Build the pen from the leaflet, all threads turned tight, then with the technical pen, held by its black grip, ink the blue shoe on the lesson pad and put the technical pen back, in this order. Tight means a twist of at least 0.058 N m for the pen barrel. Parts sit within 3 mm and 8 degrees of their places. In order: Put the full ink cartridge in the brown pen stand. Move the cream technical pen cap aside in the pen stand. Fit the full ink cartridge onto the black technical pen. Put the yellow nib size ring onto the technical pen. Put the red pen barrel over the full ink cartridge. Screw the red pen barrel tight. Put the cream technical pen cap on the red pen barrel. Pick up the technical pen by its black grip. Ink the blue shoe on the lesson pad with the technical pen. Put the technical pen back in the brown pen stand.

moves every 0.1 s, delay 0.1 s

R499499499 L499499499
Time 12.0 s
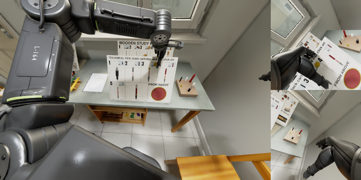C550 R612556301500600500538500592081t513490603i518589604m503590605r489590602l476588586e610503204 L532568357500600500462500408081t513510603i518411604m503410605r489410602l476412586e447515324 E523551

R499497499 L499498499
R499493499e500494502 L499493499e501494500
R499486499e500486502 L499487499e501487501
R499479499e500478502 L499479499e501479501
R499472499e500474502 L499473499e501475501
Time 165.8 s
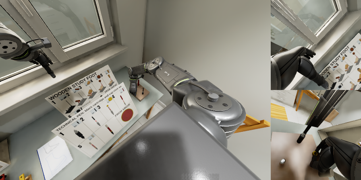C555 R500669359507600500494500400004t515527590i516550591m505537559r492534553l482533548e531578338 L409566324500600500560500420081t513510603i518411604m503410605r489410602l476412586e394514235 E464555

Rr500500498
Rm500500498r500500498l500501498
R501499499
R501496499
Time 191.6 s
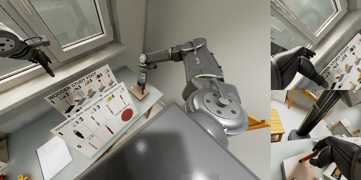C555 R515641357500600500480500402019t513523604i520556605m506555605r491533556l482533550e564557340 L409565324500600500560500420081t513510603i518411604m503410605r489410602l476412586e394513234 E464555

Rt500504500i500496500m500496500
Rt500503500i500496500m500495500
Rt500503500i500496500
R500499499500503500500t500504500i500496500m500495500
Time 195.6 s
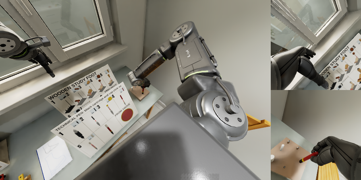C555 R516641357501600501579499561005t513530604i520549606m505546605r492536547l482535543e550545344 L409565324500600500560500420081t513510603i518411604m503410605r489410602l476412586e394513235 E464555

Rt500499500i500501500m500502500
Rt500498500i500502500m500502500
Rt500498500i500502500m500503500
Rt500495500i500506500m500508500r500499501l500500501
Ri500505500
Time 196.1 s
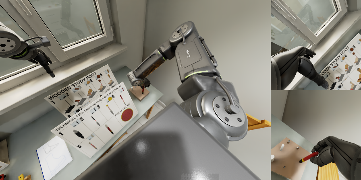C555 R516642357501600501579499561013t512526604i520553606m505551605r492536547l482535543e550545344 L409565324500600500560500420081t513510603i518411604m503410605r489410602l476412586e394513235 E464555

Ri500503500r500499505l500498504
Rr500499504l501497504
Rl501499504
Rr500499504l501500503
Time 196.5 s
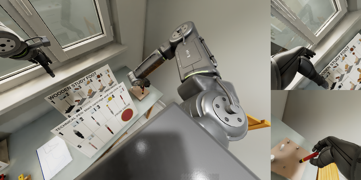C555 R516642357501600501579499561020t512523604i520556606m505556605r492534551l482533547e550545344 L409565324500600500560500420081t513510603i518411604m503410605r489410602l476412586e394513235 E464555

R500499499500498500500
R500499499500488500500r500500503
R500499500500474500500l500500501
R501499500499458500500e527499495
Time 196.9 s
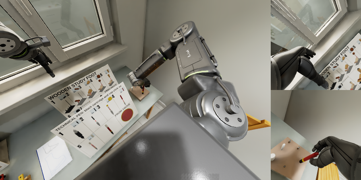C555 R516641358501600500571499571020t512523604i520556606m505556605r492534555l482533549e551545344 L409565324500600500560500420081t513510603i518411604m503410605r489410602l476412586e394513235 E464555

R501499499499447500500e545505490
R500499499499440501500e563514482
R499499499500437501500e573520474
R499499499501437501500e574523465 Le500503501
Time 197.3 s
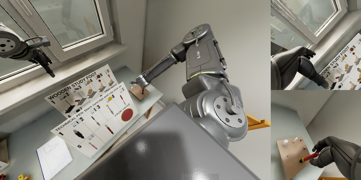C555 R515641358501600499512501599020t512523604i520556606m505556605r492534555l482533550e569547339 L409565324500600500560500420081t513510603i518411604m503410605r489410602l476412586e394513235 E464555

R500498499501437501500e567522460
R501498500501437501500e554516462
R501498500500438501500e539509469
R501498500501446502500
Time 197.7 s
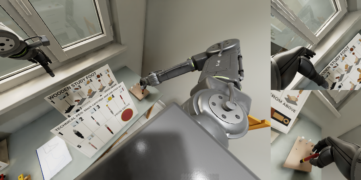C555 R515642358502600499441502581020t512523604i520556606m505556605r492534555l482533550e589554327 L409565324500600500560500420081t513510603i518411604m503410605r489410602l476412586e394513235 E464555

R500497500501455502500
R499497500500462502500
R499497500500465501500e496496504
R499498501500466501500
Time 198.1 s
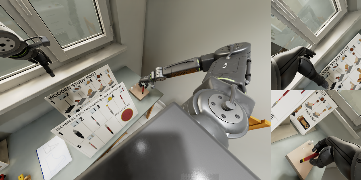C555 R515641358502600499409502542020t512523604i520556606m505556605r492534555l482533550e591553325 L409565324500600500560500420081t513510603i518411604m503410605r489410602l476412586e394513235 E464555

R500498500501467501500e494503505 Le500501501
R499498499500467501500
R499499498500460501500
R498498498500450501500
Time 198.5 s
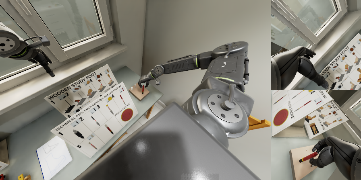C555 R515641358502600500400502502020t512523604i520556606m505556605r492534555l482533550e589554327 L409565324500600500560500420081t513510603i518411604m503410605r489410602l476412586e394514235 E464555

R498498497499442501500
R498498497499438501500
R499498497499437500500
R500498498500437500500e455506524
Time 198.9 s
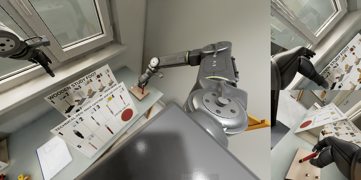C555 R515641357500600500423500437020t512523604i520556606m505556605r492534555l482533550e578557334 L409565324500600500560500420081t513510603i518411604m503410605r489410602l476412586e394514235 E464555

R500498498500442499500
R501498498500450499500e461501517
R500499499500465499500
R501499499500481499500
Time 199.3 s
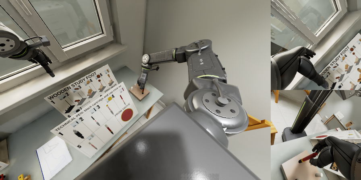C555 R515640357499600500473500404020t512523604i520556606m505556605r492534555l482533550e566558340 L409565324500600500560500420081t513510603i518411604m503410605r489410602l476412586e394513234 E464555

hold
R501499499501498499500
hold
hold
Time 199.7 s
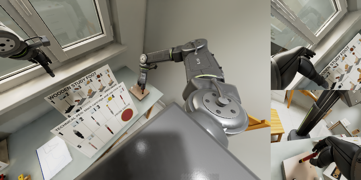C555 R515640357500600500480500402020t512523604i520556606m505556605r492534555l482533550e564558340 L409565324500600500560500420081t513510603i518411604m503410605r489410602l476412586e394513235 E464555

hold
hold
R500499498t500503500i500495499m500497500
R500499498499500499500t500504500i500494499m500496500
Rt500504500i500494500m500496500
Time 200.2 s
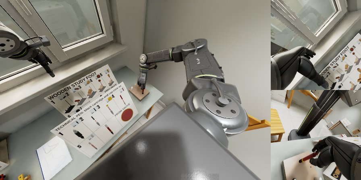C555 R515640357500600500480500402015t512525604i520552605m505553605r492534555l482533550e564558340 L409565324500600500560500420081t513510603i518411604m503410605r489410602l476412586e394513235 E464555

Rt500504500i500496500m500495500
Rt500504500i500496500m500495500
R500500498501502500500t500502500i499495500m500495500
R500500498501512500500t500499500i499500500m500495500
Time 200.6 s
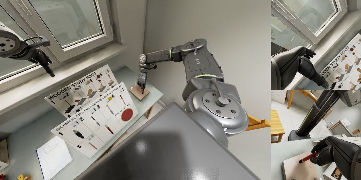C555 R515640357501600499479500402008t512528605i521549606m505548605r492534555l482533550e564558340 L409565324500600500560500420081t513510603i518411604m503410605r489410602l476412586e394513235 E464555

R500501498501526500500m500495500
R500502499500542500500t501504499i500497499m500500499e527498489
R500502499500554501500t501510498i499494499m500499499r500500499l500500499
R500501499500560501500t502514496i499492498m500498498r500500497l500500498
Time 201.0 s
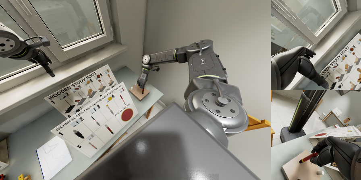C555 R515641357501600500442501419006t512528604i520548606m505546605r492534555l482533550e572557337 L409565324500600500560500420081t513510603i518411604m503410605r489410602l476412586e394513234 E464555

R501500499501563501500t503514496m500496498e540493478
R501500499501563500500t504512496i498492497l501500498
R501500499501562500500r500500498l501500498
R500500499501555501500r500500498
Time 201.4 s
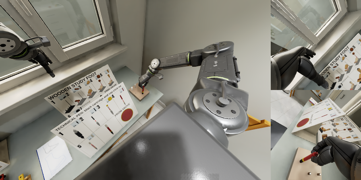C555 R515642358503600500402502480004t510530604i520548606m505545604r492534552l483533547e586555330 L409565324500600500560500420081t513510603i518411604m503410605r489410602l476412586e394514235 E464555

R500500499501547502500e519498485
R499500498501540502500t505511497i498491497r500500498l500500498
R499500497500537501500
R499500497500537501500
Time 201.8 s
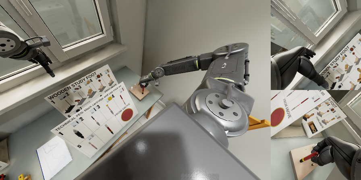C555 R516641358502600499405502532004t511530604i520548606m505544604r492534550l483533545e591554325 L409565324500600500560500420081t513510603i518411604m503410605r489410602l476412586e394514235 E464555

R499500498501537500500m500498499r499501498l500501498
R500500499501540500500
R500500500502548500500
R500500501502556500500t506512496i498491496r500501499l500501499
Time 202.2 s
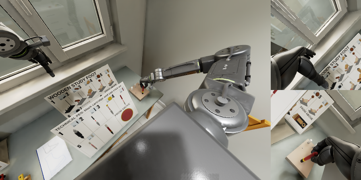C555 R516642357502600498430502572004t511530604i520548606m505544604r491534548l482534543e592555324 L409565324500600500560500420081t513510603i518411604m503410605r489410602l476412586e394514235 E464555

R500500501502562500500
R500500500502559500500
R500500499502548500500
R500500499502536499500
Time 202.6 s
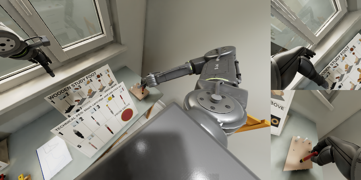C555 R516641358500600499491501600004t512530604i520548606m505544604r492535547l482535543e584560330 L409565324500600500560500420081t513510603i518411604m503410605r489410602l476412586e394514235 E464555

R500500499501529499500
R499501498500526499500e476504514
R498501497499527499500e463484523
R499501497499534499500t506511496i498489496r500501500e441462532
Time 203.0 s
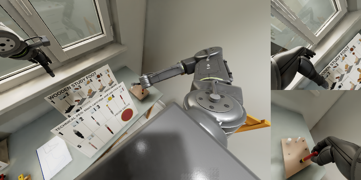C555 R515642357499600499524501597004t512530604i520548606m505544604r492535547l482535543e576561335 L409565324500600500560500420081t513510603i518411604m503410605r489410602l476412586e394514235 E464555

R502500501501543498500e428453533
R504499503502547497500e431459524 Le501500501
R503499503501545497500m500500501e445475514
R502499501500532498500e464487507
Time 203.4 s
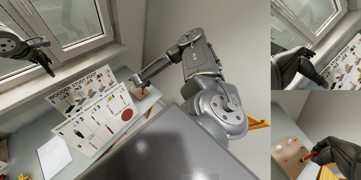C555 R516642357500600500569500573003t512530604i522548606m505544604r492536547l482535543e555547343 L409565324500600500560500420081t513510603i518411604m503410605r489410602l476412586e395513235 E464555

R501499499500518499500
hold
Ri496488495m500499499
hold
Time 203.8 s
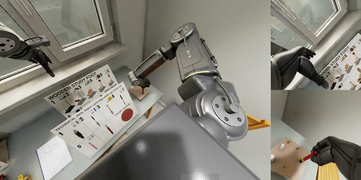C555 R516642357501600500579500561003t513530604i521549606m505544605r492536547l482535543e551546344 L409565324500600500560500420081t513510603i518411604m503410605r489410602l476412586e394513235 E464555

hold
hold
R500500500
R501501500
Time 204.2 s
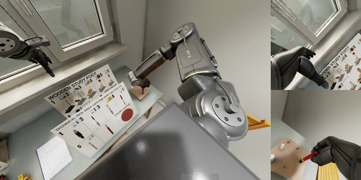C555 R516642357501600500579500561004t513530604i520548606m505544604r492536547l482535543e551546344 L409565324500600500560500420081t513510603i518411604m503410605r489410602l476412586e394513235 E464555

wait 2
Rt505510497i498490496m500501500
Rt502504499i499495499m500501500
Rt500499500i499500500m500501500
Ri499501500
Rt500498500i500501499m500502500
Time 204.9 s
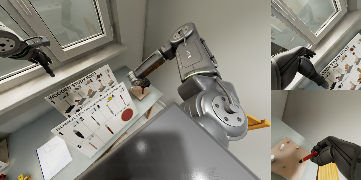C555 R516642358501600500579500561006t512528604i520550606m505544604r492536547l482535543e551546344 L409565324500600500560500420081t513510603i518411604m503410605r489410602l476412586e394513235 E464555

Rt500498500i500502499m500503500
Rt501496500i500504500m500505501
R500499499t501494500i500506500m500509501r500500501l500500502
Rt500496500i500504500r500498505l500499502
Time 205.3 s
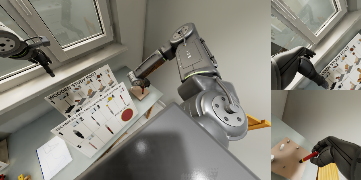C555 R516642358501600500579500561015t513524604i520554606m505550605r492536547l482535543e551546344 L409565324500600500560500420081t513510603i518411604m503410605r489410602l476412586e394513235 E464555

Rt500499501r500499504l501498505
Rm500502500l500499503
Rr500499503
Rl500500501
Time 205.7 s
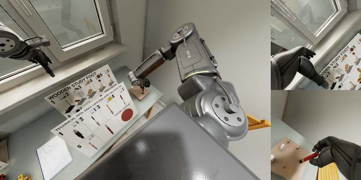C555 R516642358501600500579500561020t513523605i520556605m505555605r492534552l482533547e551546344 L409565324500600500560500420081t513510603i518411604m503410605r489410602l476412586e394513235 E464555

R500499499500491500500r500499503l500500501
R500499499500478500500l500500501e505493499
R500499500500462500500l500500501e519496496
R500499500500450500500l501499502
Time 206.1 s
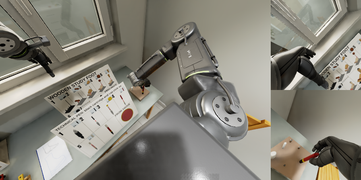C555 R516642358501600500564500577020t513523605i520556605m505555605r492533555l482533548e553545343 L409565324500600500560500420081t513510603i518411604m503410605r489410602l476412586e395513234 E464555

R500499499500442501500
R499498499499438501500e569517477
R499499498500437501500e574522468 Le499500502
R500498499500437501500e569522462
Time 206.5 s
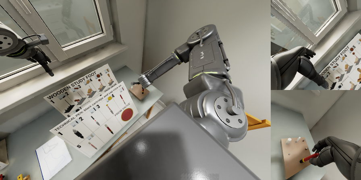C555 R515641358501600498499502600020t513523605i520556605m505555605r492533555l482532550e573548337 L409564324500600500560500420081t513510603i518411604m503410605r489410602l476412586e394513234 E464555

R501498500501437501500e558518461
R501498500501437501500e544511467
R501498500501443502500
R500497500500453502500
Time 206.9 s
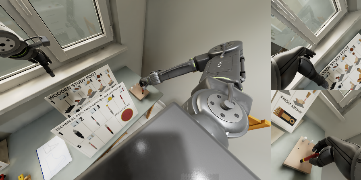C555 R515642358503600499431503573020t513523605i520556605m505555605r492533555l482532550e590554326 L409565324500600500560500420081t513510603i518411604m503410605r489410602l476412586e394514235 E464555

R499497500500461502500
R499497500500465502500e498496502
R500498501500467502500
R500498501500468501500e495502504 Le500501501
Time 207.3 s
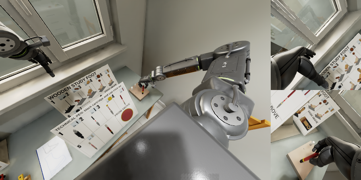C555 R515641358502600499407502536020t513523605i520556605m505555605r492533555l482532550e590552326 L409565324500600500560500420081t513510603i518411604m503410605r489410602l476412586e394513235 E464555

R499498500501468501500
R499498498500465500500
R498498498500456501500
R498498497499446501500
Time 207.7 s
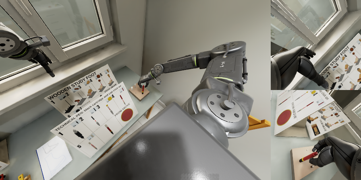C555 R515641358502600500400502494020t513523605i520556605m505555605r492533555l482532550e587554328 L409565324500600500560500420081t513510603i518411604m503410605r489410602l476412586e394514235 E464555

R498498497499440501500
R499498497499437501500
R500498498500437500500
R500498498500438500500e455504522
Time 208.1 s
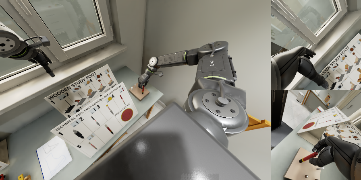C555 R515641357500600500429500429020t513523605i520556605m505555605r492533555l482532550e576557335 L409565324500600500560500420081t513510603i518411604m503410605r489410602l476412586e394514235 E464555

R500498498500446499500
R500498499500457499500
R501499499500473499500
R501499499
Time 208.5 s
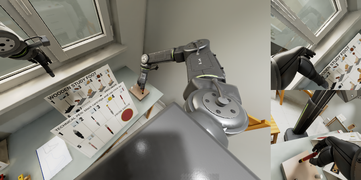C555 R515641357500600500477500403020t513523605i520556605m505555605r492533555l482532550e565558340 L409565324500600500560500420081t513510603i518411604m503410605r489410602l476412586e394513234 E464555

hold
hold
hold
Rt500505499i500496500m500497500
R500498499t500507499i500495500m500496500
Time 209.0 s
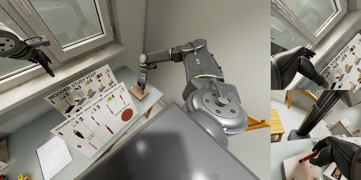C555 R515641357500600500480500402019t513524605i520556605m505555605r492533555l482532550e564558340 L409565324500600500560500420081t513510603i518411604m503410605r489410602l476412586e394514235 E464555

Ri500494500m500496501
Rt500504500i500494500m500496500
R500499498t500501500m500495500
R500499498501502499500t500498500i499500500m500495500
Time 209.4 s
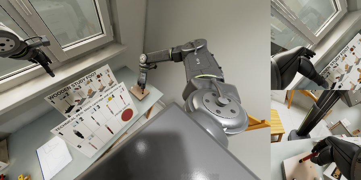C555 R515640357500600500480500402009t513529605i521550606m505550605r492533555l482532550e564558340 L409565324500600500560500420081t513510603i518411604m503410605r489410602l476412586e394514235 E464555

R500500498501513499500t500499500m500495500e506497498
R500501499501526500500i499501499m500495500
R500501499500542501500t500505499i500496499m500499499
R500501499500553501500t501509498i499494499m500498498r500501498l500501499
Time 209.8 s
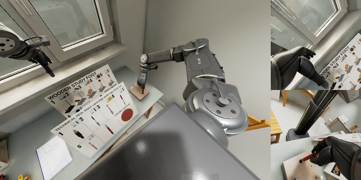C555 R515641357501600501462501407008t513527605i520550605m505544606r492533555l482532550e569557338 L409565324500600500560500420081t513510603i518411604m503410605r489410602l476412586e394514234 E464555

R500501499500561501500t501511496i499493498m500497497r500500497l500500498e539494481
R501500499501563500500t502511496i499492497
R501500499501564500500t503511496i499492497r500500498l501500498
R501500499501562501500r500500498l501501498
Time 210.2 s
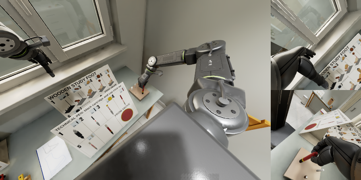C555 R515642358502600500411502454004t511530604i521548605m506544604r492533553l482533548e583555332 L409565324500600500560500420081t513510603i518411604m503410605r489410602l476412586e394514235 E464555

R500500498501555502500m499498499r500500498
R500500498501546502500r500500498l500500498
R499500497501539502500e512502488
R499500497500536501500t504510497m500499500r500500498l500500498
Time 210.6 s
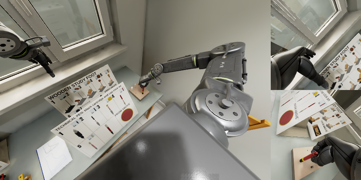C555 R516642358502600500401502516003t511530604i521548605m505543603r492534550l483533545e590554326 L409565324500600500560500420081t513510603i518411604m503410605r489410602l476412586e394514235 E464555

R499500498500536501500
R499500499501536501500
R499501499501539500500t505510497i497492497r499501499l500501499
R500501500502547500500
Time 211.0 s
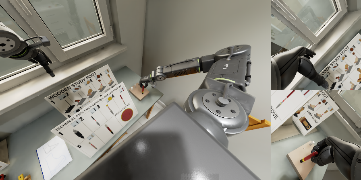C555 R515642357501600499417502555003t511530604i521548605m505543604r492534549l482533544e592555324 L409565324500600500560500420081t513510603i518411604m503410605r489410602l476412586e394514235 E464555

R500501500502556500500
R500500501502561500500
R500500500502560500500t505510497i499491497r500501499l500501499
R500500500502550500500
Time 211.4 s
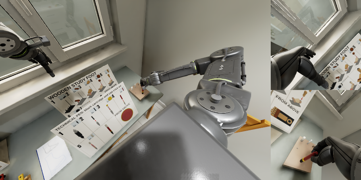C555 R515642358501600499467501594003t512530604i519549605m505542603r491534548l482534543e587559328 L409565325500600500560500420081t513510603i518411604m503410605r489410602l476412586e394514235 E464555

R500501499502538499500
R500501499501530499500i498490496m500501500r500501500e477508514
R499502498500527499500e474499517
R498502497500529500500e458480526
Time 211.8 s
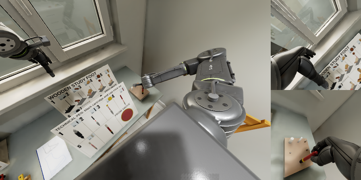C555 R516642358500600500513500599003t512530604i521549606m505543603r492536547l482535543e579562333 L409565324500600500560500420081t513510603i518411604m503410605r489410602l476412586e394514235 E464555

R499502498500536499500e437459534
R502501501501545498500e427454532
R505499503501547497500e432462522 Le501498501
R504499502501544498500e446475513
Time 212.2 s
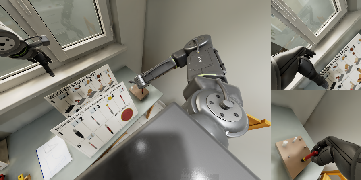C555 R515642357499600500554501584003t512531604i521549605m505543603r492536547l482535543e558549343 L409565325500600500560500420081t513510603i518411604m503410605r489410602l476412586e394513235 E464555

R502500500500530498500e466488506 Le501500500
R501500499500517499500
hold
hold
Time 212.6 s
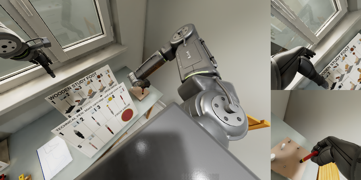C555 R516642358500600500579500561003t512530604i521549605m505543603r492536547l482535543e551546344 L409565324500600500560500420081t513510603i518411604m503410605r489410602l476412586e395513235 E464555

Ri497489496m500498499
Rt504508498i497491497
Rt502503499i499496499m500499500
Rt500500499i501500500m500501501
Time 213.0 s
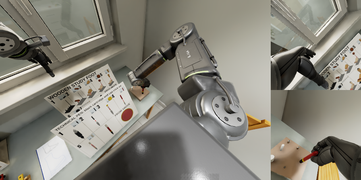C555 R516642358500600500580499561003t512530604i520549605m505542603r492536547l482535543e550546344 L409565324500600500560500420081t513510603i518411604m503410605r489410602l476412586e395513235 E464555

Rt500499500i501501500m500503501
Rt500499500i500502500m500503500
R500499499t500498500i500502500m500504500
Rt500496500i500505500m500506500
